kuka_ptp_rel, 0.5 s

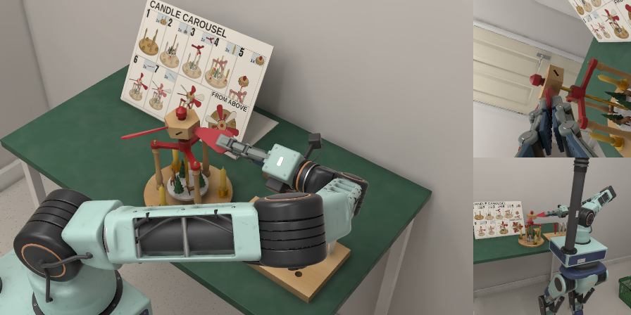R joints 68 70 55 99 24 74 -70, 457 35 228, -5 100 -8, 57 -4 -82, 3. Torso joints 369. Base. Camera -278 -606 1061, 57 48 -67, 64 -77 0

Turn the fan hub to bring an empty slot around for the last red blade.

GRIP(36.0)
